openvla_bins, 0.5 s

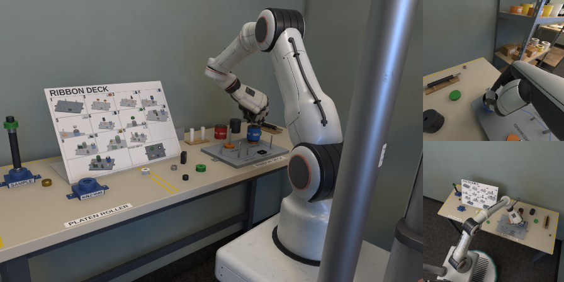R 179 -87 1342, 8 68 73, 97 13 -23, 11, tips 24 45 176, 21 91 178, 10 64 89, -14 61 80, -31 59 72. Base. Camera 450, 5 -95 -32

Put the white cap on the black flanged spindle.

128 132 129 128 128 128 0 128 128 128 128 128 128 128 128 128 128 128 128 128 128 128 128 128 128
